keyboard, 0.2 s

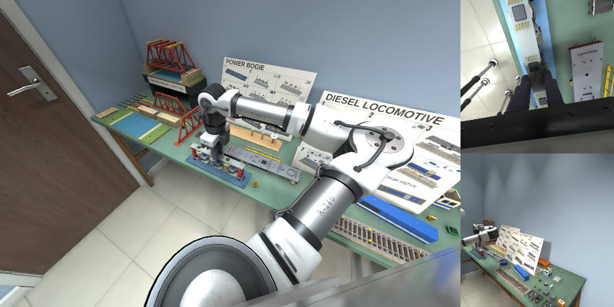R -47 428 393, 0 100 0, 48 0 88, 23. Base. Camera 514, 0 73 68, 100 0 0

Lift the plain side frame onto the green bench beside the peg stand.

> r11 x23
